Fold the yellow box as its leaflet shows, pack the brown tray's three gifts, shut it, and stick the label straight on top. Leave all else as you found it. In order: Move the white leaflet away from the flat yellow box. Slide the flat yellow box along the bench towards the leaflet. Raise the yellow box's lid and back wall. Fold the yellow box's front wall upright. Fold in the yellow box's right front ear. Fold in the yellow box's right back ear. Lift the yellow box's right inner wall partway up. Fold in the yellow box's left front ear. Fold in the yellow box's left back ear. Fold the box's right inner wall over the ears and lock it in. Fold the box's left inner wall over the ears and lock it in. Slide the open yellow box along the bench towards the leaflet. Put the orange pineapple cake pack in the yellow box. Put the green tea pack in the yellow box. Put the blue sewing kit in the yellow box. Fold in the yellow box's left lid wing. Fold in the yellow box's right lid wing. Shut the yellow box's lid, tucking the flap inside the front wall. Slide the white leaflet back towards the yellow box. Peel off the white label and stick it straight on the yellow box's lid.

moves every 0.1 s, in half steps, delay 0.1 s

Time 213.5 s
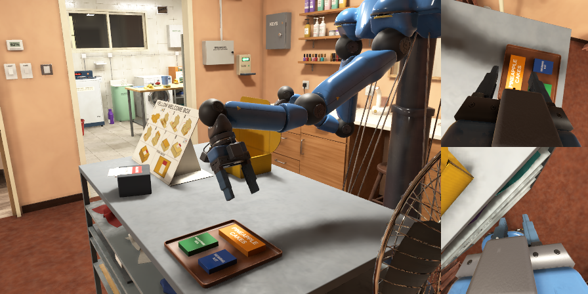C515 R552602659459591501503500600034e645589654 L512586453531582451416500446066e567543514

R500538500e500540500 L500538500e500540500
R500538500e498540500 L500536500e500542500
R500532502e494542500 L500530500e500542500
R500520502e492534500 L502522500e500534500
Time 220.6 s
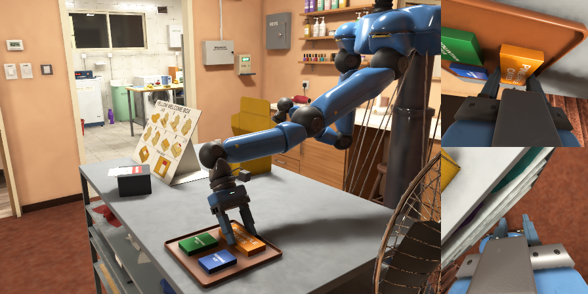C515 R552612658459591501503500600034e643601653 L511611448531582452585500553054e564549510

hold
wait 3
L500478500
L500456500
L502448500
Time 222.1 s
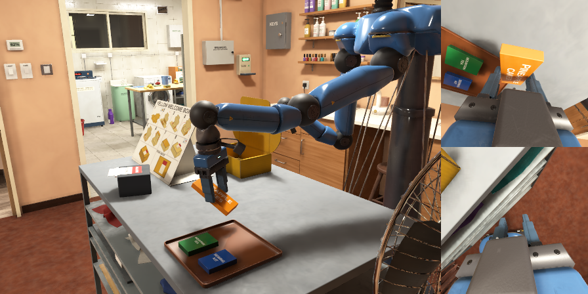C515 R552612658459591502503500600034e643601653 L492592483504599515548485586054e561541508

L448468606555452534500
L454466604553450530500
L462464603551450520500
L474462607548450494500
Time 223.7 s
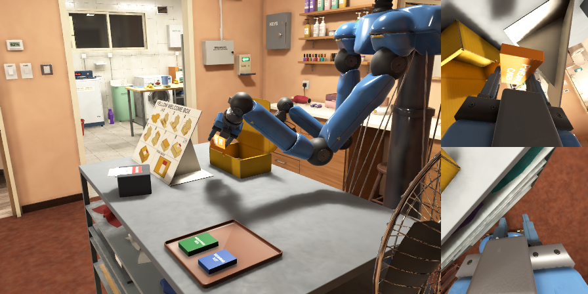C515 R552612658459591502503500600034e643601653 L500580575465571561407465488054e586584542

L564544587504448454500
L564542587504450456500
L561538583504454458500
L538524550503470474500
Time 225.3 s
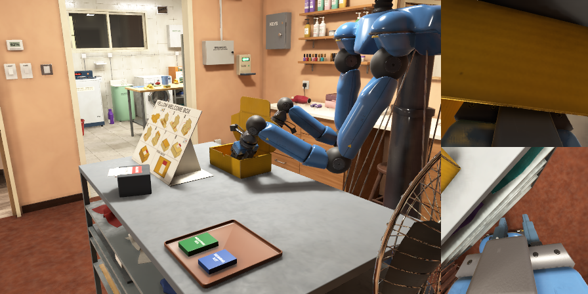C515 R552612658459591501503500600034e643601653 L514611596470582549415500448054e604593552

hold
hold
hold
L500496498
L500480498
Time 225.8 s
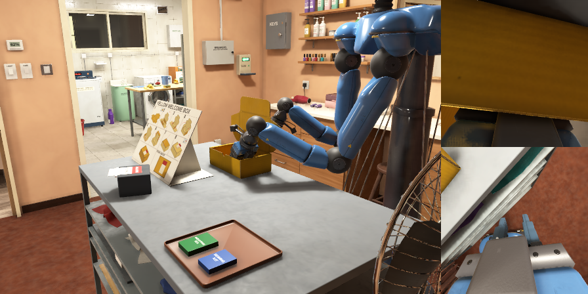C515 R552612658459591501503500600034e643601653 L514611597470582549415500447067e604594552

L500462500
L500446500
L500436500
L500428500
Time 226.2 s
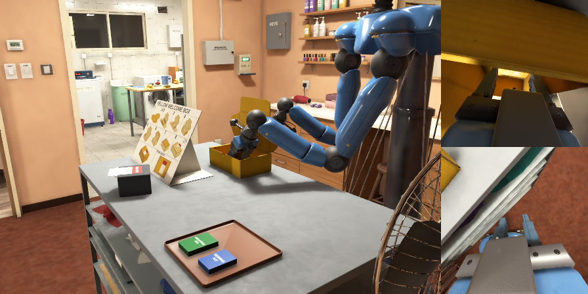C515 R552612658459591501503500600034e643601653 L514602596470582549415500447067e600592553

L498428492498502502500
L482450451490510510500
L464474406479518519500
L457486388473522523500
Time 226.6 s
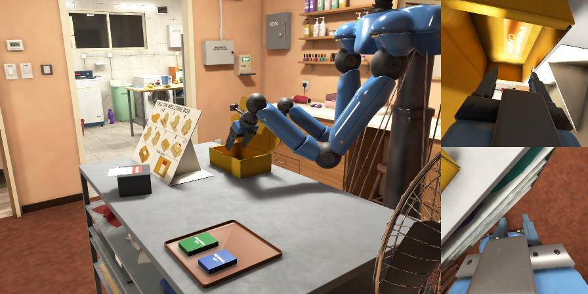C515 R552612658459591501503500600034e643601653 L513590592468583547413495450067e594589553

L457486384473522525500
L461488384473522525500
L463490384471522525500
L467492385471522523500
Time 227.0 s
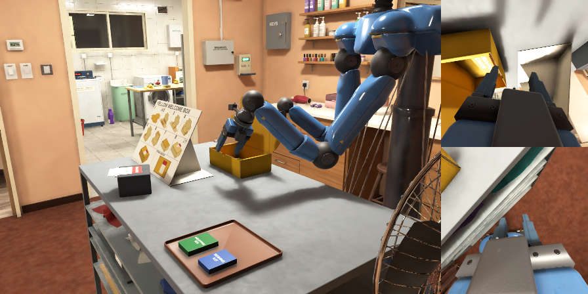C515 R552612658459591501503500600034e643601653 L503587566460584536410470469067e590586545

L471496383469522519500
L477502379463524513500
L483506377458526506500
L489510377456526504500
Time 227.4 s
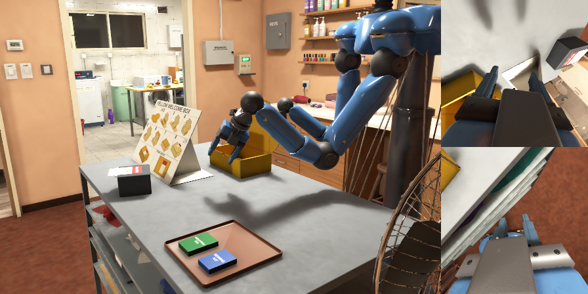C515 R552612658459591501503500600034e643601653 L496586536453586521412453500067e586583534

L493512378456526502500
L495514378456526502500
L493514378456526502500
L491514378458528502500
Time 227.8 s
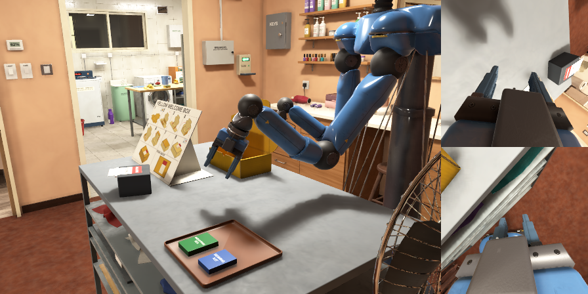C515 R552612658459591501503500600034e643601653 L495589512454589504416455529067e585581529

L487514379460528500500
L485516379462528496500
L485516381462530494500
L483516381462530494500
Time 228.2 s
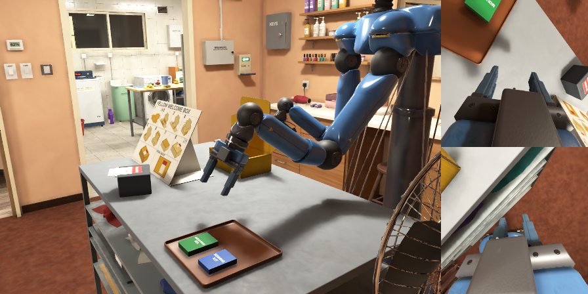C515 R552612658459591501503500600034e643601653 L492592484454588487425469559067e584578521

L481514383464530497500
L479514383464530497500
L480514391466528497500
L489508433478516497500
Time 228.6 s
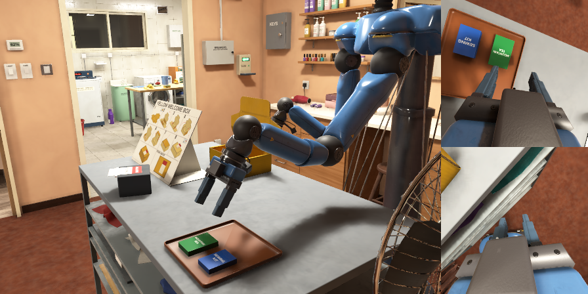C515 R552612658459591501503500600034e643601653 L488596458452584474441491580067e581572511

hold
L498498502
hold
L500504502
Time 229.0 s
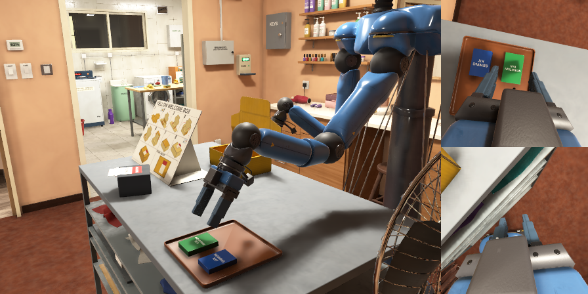C515 R552612658459591501503500600034e643601653 L487597449452582470447500585067e580569508

L496524496
L490546492
L490548492
L492542494
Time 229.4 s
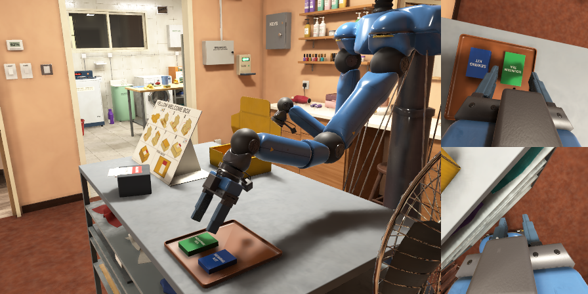C515 R552612658459591501503500600034e643601653 L486602448452582470447500585067e580569508

L494534496
L496526498
L498514498
hold
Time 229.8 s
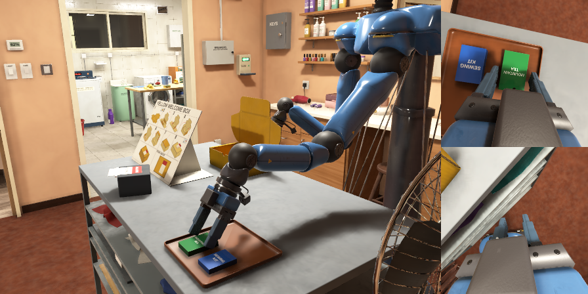C515 R552612658459591501503500600034e643601653 L484611447452582470447500585067e580568507

hold
L500500502500502500482
L500500502
hold
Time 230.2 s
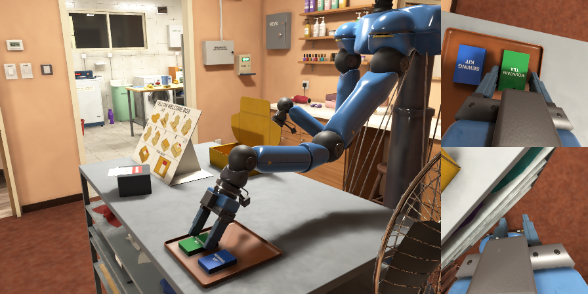C515 R552612658459591501503500600034e643601653 L484611447451582470448500585067e580568507

hold
hold
hold
hold
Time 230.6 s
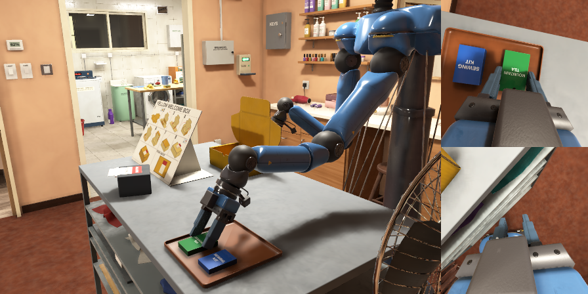C515 R552612658459591501503500600034e643601653 L484611447451582470448500585053e580568507

hold
L500476500500500500494
L500456500
L500448500
L502450508500502500500
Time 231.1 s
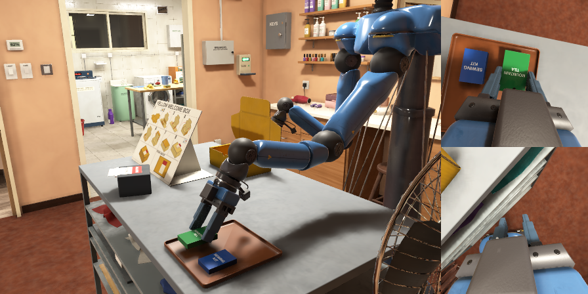C515 R552612658459591502503500600034e643601653 L484604447451582470448500585053e579567507

L506456550498516500500
L512464599494532500500
L515468619492538502500
L517468623494538502500
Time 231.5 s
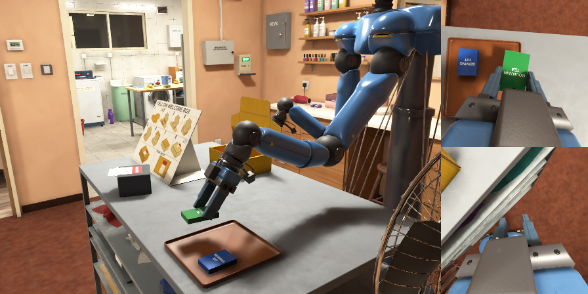C515 R552612658459591502503500600034e643601653 L486596461447581476462503592053e582573512

L517470623496538500500
L517474621494540500500
L519476621494540500500
L519476623496538500500
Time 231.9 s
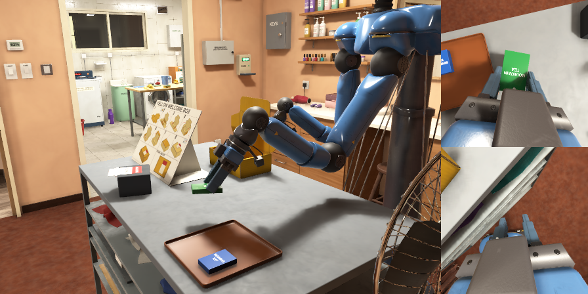C515 R552612658459591502503500600034e643601653 L490589488441580488490507599053e588581522

L521478625500538498500
L523482627504538498500
L525484627504538498500
L527484625504536498500
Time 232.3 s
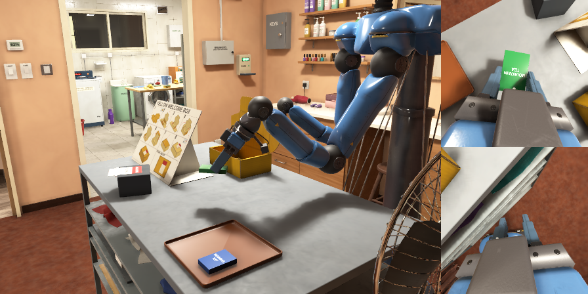C515 R552612658459591502503500600034e643601653 L495585516440580505519507598053e591585530

L527488625506536496500
L529490627506538496500
L529494627504540498500
L531498627504542498500
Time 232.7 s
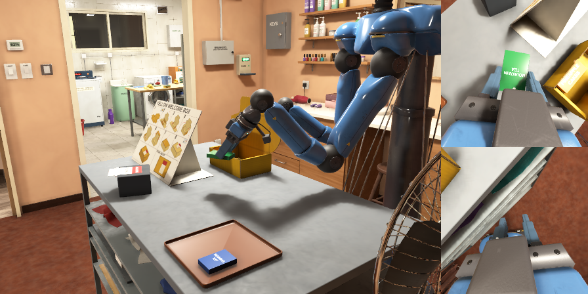C515 R552612658459591502503500600034e643601653 L501582544446581524545504589053e592587537

L531504625504538498500
L531510625502534498500
L531518623502534496500
L531526619500536496500
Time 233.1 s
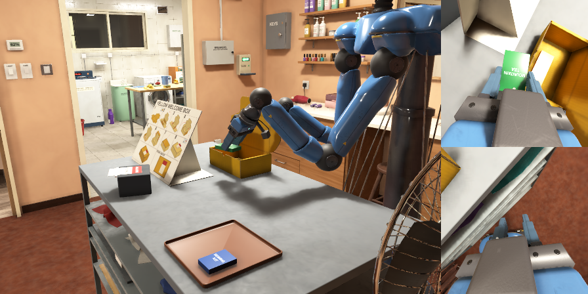C515 R552612658459591502503500600034e643601653 L508583571456581539568502573053e593588545

L533532617500536496500
L532532609500534498500
L519518565502522498500
L507504520
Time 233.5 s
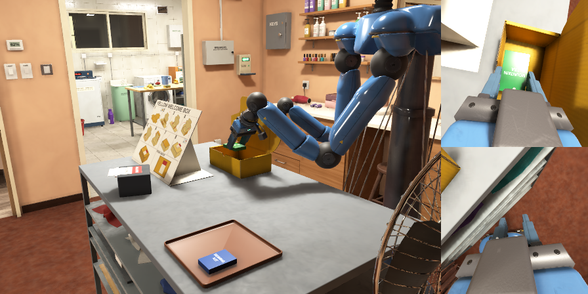C515 R552612658459591502503500600034e643601653 L514590596469582548585500553053e595589554

L500500500
hold
hold
hold
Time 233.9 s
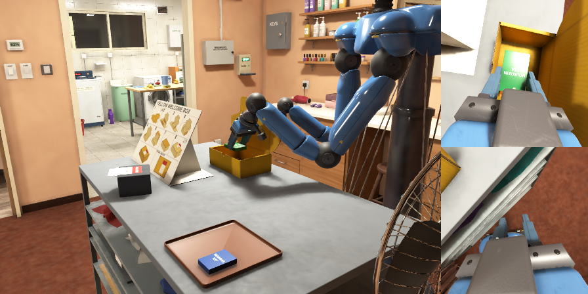C515 R552612658459591502503500600034e643601653 L514590596470582549585499552053e595589554

L500534500
L500566498498500502500
L500564498
L500550498
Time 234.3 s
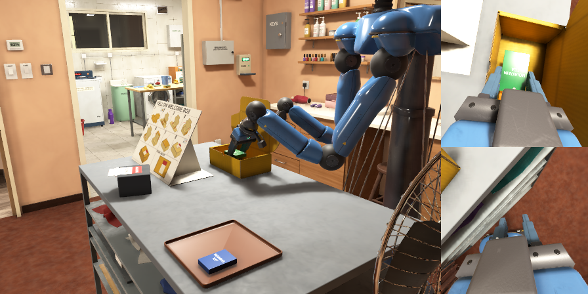C515 R552612658459591501503500600034e643601653 L514600596470582549585500552053e599591553

L500538500
L500528500500498500514
L500516500
L500504500500500500500
